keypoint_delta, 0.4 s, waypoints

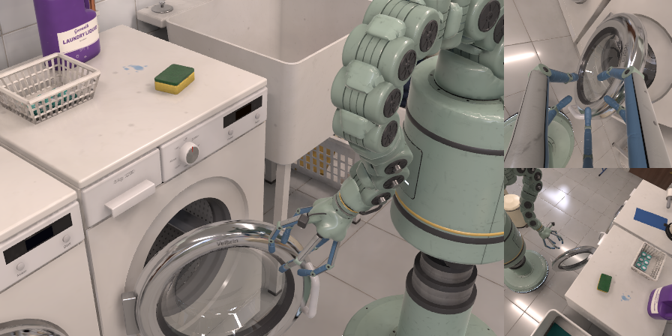R 93 982 1110, -51 84 19, 35 0 94, 69, tips 0 -40 191, 38 -12 192, 24 33 192, -24 33 192, -39 -13 191. Camera 1618, 1 56 83, 100 -1 0

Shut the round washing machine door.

R499567503502500504499500495t500500500i500500500m500500500r500500500l500500500
